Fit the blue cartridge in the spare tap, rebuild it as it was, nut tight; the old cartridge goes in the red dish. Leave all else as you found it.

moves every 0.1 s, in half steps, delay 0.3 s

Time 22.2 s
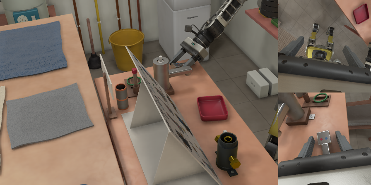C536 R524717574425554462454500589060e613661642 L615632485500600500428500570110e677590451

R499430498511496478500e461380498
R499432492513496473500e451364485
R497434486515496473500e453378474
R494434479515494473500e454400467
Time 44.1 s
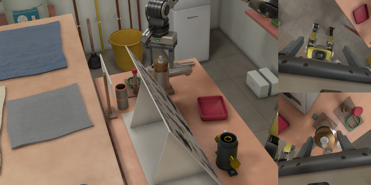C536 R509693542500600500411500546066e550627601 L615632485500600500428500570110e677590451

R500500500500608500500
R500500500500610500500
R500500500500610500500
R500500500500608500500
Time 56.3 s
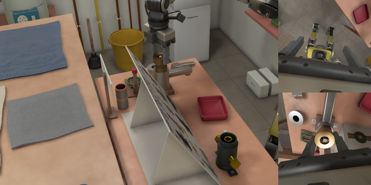C536 R509686542500600500561500421048e549631602 L615632485500600500428500570110e677590451

R587476491500544500500
R597502489501546497500
R595530490501548497500
R587550491499548498500
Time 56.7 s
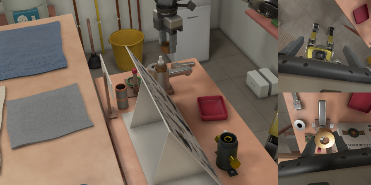C536 R519675541499600500545500410048e551629604 L615632485500600500428500570110e677590451

R576568491499548498500
R566580493499548498500
R553590494500548500500
R541594494500548500500
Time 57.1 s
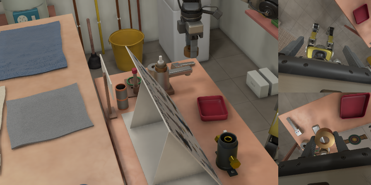C536 R538682539499600500511500401048e553633609 L615632485500600500428500570110e677590451

R527596498500546500500e491518493
R516594498500544500500e487518490
R508578499499530498500e489508489
R504556499500516500500
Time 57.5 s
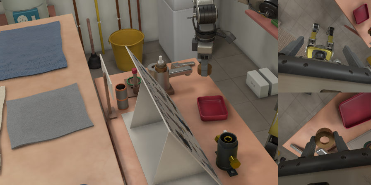C536 R548701538500600500476500403048e552637609 L615632485500600500428500570110e677590451

R500538500
R500526500
R498514501
hold
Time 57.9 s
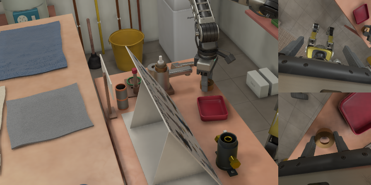C536 R550716537500600501458501409048e549639606 L615632485500600500428500570110e677590451

hold
R500502500500500500500
R500500500
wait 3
R500500500500500500526
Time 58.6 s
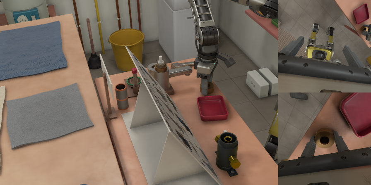C536 R550719537500600500459500409048e549638605 L615632485500600500428500570110e677590451

hold
hold
hold
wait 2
R500476500500500500493
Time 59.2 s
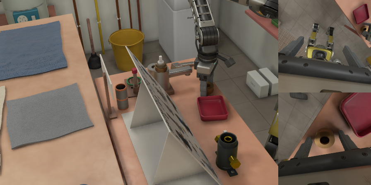C536 R550719537500600500459500409074e549638605 L615632485500600500428500570110e677590451

R498448501500502500500
R496426501500512500500
R494416500500524500500
R486410501500532500500
R475412503500536500500
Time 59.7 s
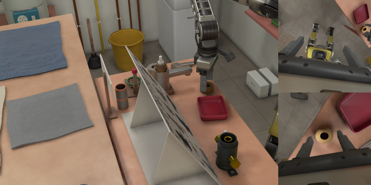C536 R550712537500600500457500410067e550639607 L615632485500600500428500570110e677590451

R463418504500536500500
R455424505502534499500
R444430505502534499500
R434438507500536500500e500478489
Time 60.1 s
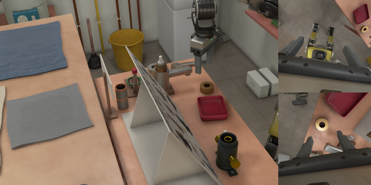C536 R546693538499600500437499422067e552637610 L615632485500600500428500570110e677590451

R426452508500536500500
R418468509500534500500
R413484509500534500500
R413502509500534500500
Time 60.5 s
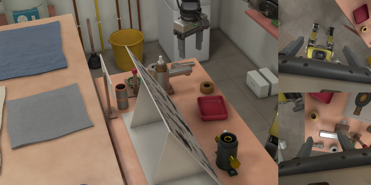C536 R533678539500600500419500441067e553631609 L615632485500600500428500570110e677591451

R424528509501534502500
R440548507501530502500
R467556504501520502500
R490548502
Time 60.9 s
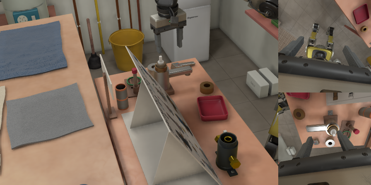C536 R515676541501600500407501464067e552627604 L615632485500600500428500570110e677591451

R500530500
hold
hold
hold
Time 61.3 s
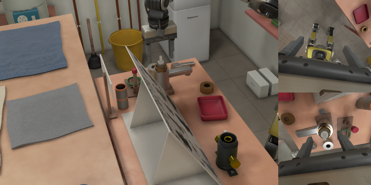C536 R510687542500600500403500475067e550628601 L615632485500600500428500570110e677591451

R500498500500500500460
R500500500500500500460
R500500500500500500460
R500500500500500500473
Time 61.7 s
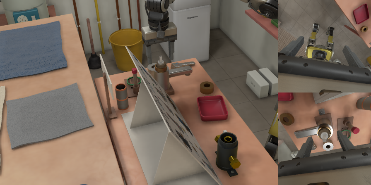C536 R509687542500600500403500475066e550628601 L615632485500600500428500570110e677591451

hold
hold
hold
hold
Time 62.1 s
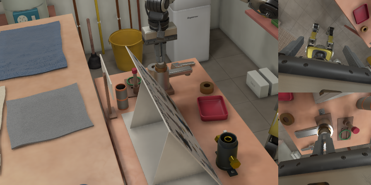C536 R509687542500600500403500475008e550628601 L615632485500600500428500570110e677591451

R500480500
R500458500
R500438500
R503432497
R517426484
R536444471
R557480454
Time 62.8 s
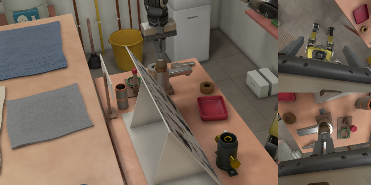C536 R509682542501600500403501475008e550627601 L615632485500600500428500570110e677591451

R574500438
R582508431
R582512431
R579524434e495480461
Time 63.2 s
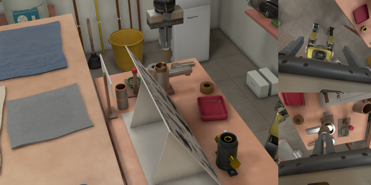C536 R516671536500600500403500475008e552621599 L615632485500600500428500570110e677590451

R576536437
R572552439
R566564444
R553576455
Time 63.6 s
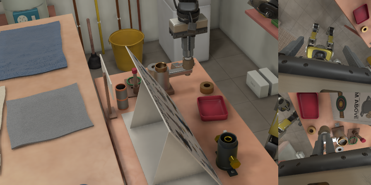C536 R534673522499600501403500475008e552615591 L615632485500600500428500570110e677590451

R541584467
R524578480
R510560492
R501532497
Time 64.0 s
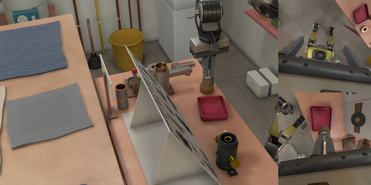C536 R547686510500600501403500475008e550612579 L615632485500600500428500570110e677590451

hold
R500500500
hold
R500502500
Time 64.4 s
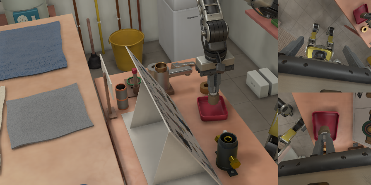C536 R551699507500600500403500475008e548614573 L615632485500600500428500570110e677590451

R499510503
R498520505
R498526505
R499528503
R500526500
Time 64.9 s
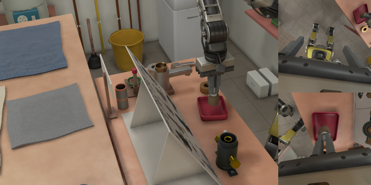C536 R551700507500600500403500475008e548615573 L615632485500600500428500570110e677590451

R500522500
R500514500
hold
hold
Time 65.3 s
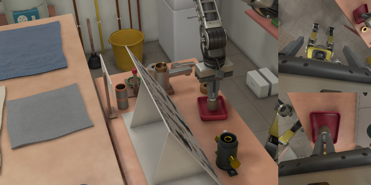C536 R550706508500600500403500475008e546617571 L615632485500600500428500570110e677590451

R500502500500500500537
hold
hold
hold
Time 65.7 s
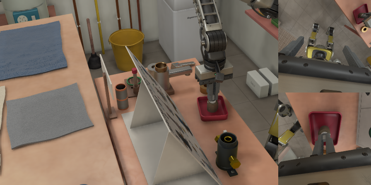C536 R550707508500600500403500475008e546617571 L615632485500600500428500570110e677590451

hold
hold
R500476500500502500482
R499454498500508500500
R499450496500536500500
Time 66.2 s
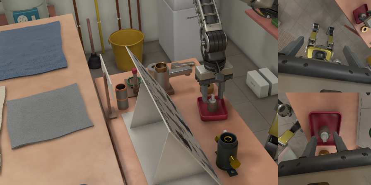C536 R550708508500600500403500475045e546617571 L615632485500600500428500570110e677590451

R495458493500566500500e511482506
R490462487500582500500e503494503
R487466479500586500500e501496493
R486472475500588500500e497502488
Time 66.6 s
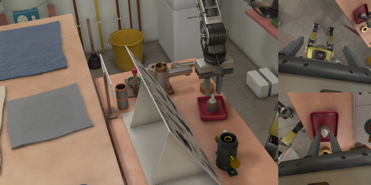C536 R550700508500600500401500486027e548614573 L615632486500600500428500570110e677590451

R484476470500586500500e499500481
R481484469500586500500e497506475
R478488466500586500500e499500470
R478496466500586500500e496506469
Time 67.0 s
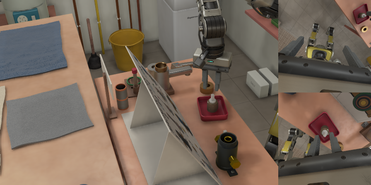C536 R548693504500600500411500546027e548613572 L615632485500600500428500570110e677590451

R480498465498582501500e496506469
R483504474500566500500e499504475
R488504481500548500500e499506481
R494504490500526500500e497508493
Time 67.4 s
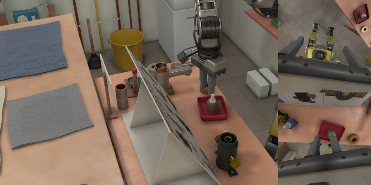C536 R543690497500600500456500590027e548614565 L615631485500600500428500570110e677590451

R499502496498510501500
hold
hold
B500500501
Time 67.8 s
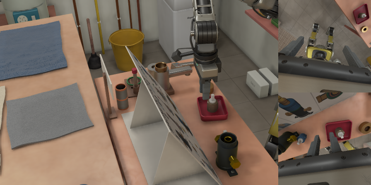C536 R541691492500600500491500600027e547616561 L615632485500600500428500570110e677591451

B500500511
B500500527
R501500497 B500500545
B500500556
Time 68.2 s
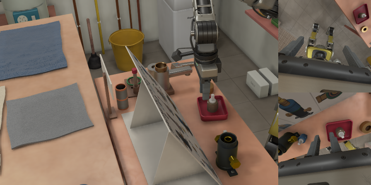C536 R541691492500600500492500600027e547616561 L615632485500600500428500570110e677590451

R501500497 L501500497 B500500558
L502500499 B500500552
B500500538
B500500519
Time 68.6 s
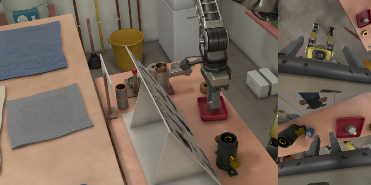C536 R547691479500600500481500598027e545616548 L622632480500600500421500561110e687590454

R497500503
L496500501
hold
L500500500
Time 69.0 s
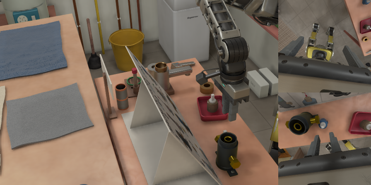C536 R555691465500600500469500595027e545616534 L629632476500600500414500551110e697591457

hold
hold
R498510494500494500500
R494522490500490500500
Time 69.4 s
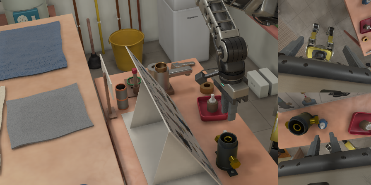C536 R554691466500600500470500595027e545616535 L629632476500600500414500552110e697591457

R494536490500490500500
R497544493500492500500
R499548496
R499548498
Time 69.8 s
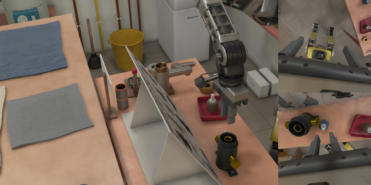C536 R554694465500600500465500594027e545617534 L629632476500600500414500551110e697590457

R500546500
R501538502
R501522502
R500508500
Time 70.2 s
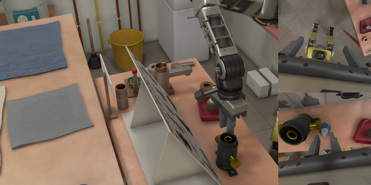C536 R553704464500600500463500593027e544621530 L629632476500600500414500551110e697590457

hold
hold
R500498500500500500473
hold
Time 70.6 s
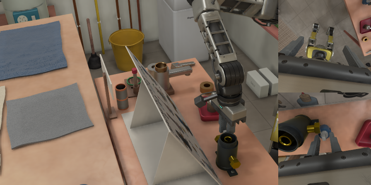C536 R553708464500600500463500593027e544623529 L629632476500600500414500551110e697590457

hold
R500500500
hold
hold
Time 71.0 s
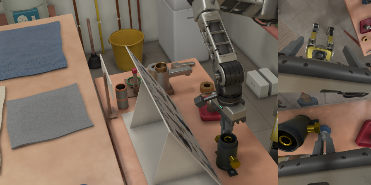C536 R553708464500600500463500593008e544623529 L629632476500600500414500551110e697591457

R501498504
R505494507
R509486512
R509478516500502500500
R505460513502510499500
R498440512502520499500
R487422522500534500500
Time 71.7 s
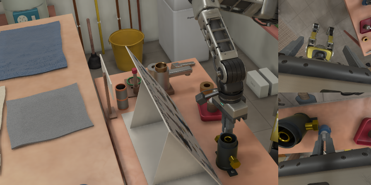C536 R555706466500600499463500593008e544622530 L629632476500600500414500551110e697591457

R475412540500546500500
R465416559500552500500
R459428570502552499500
R452442579502552499500e492498589
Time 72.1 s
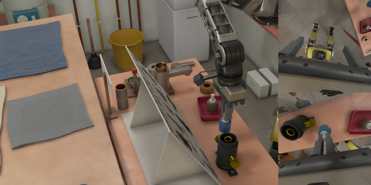C536 R553693470500600500481500598008e544616537 L629632476500600500414500551110e697591457

R447452584503552501500e493510591
R445464589501552502500
R444472591500552500500
R443480594502552499500
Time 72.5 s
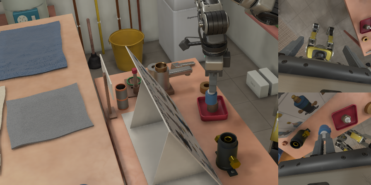C536 R544678485501600500520500598008e544612554 L629632476500600500414500551110e697590457

R441488595503554501500
R439494595503554501500
R440498597503552501500
R440500597503552501500e493604559
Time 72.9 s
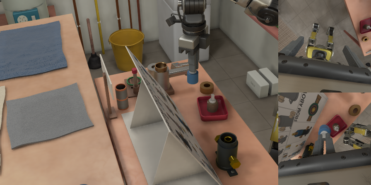C536 R532673505501600500555500584008e543618574 L629632477500600500414500551110e697591457

R444502591503550501500e489624537
R462504562503536501500e492592518
R480504532503518501500e497540508
R491502514503508501500e502506506
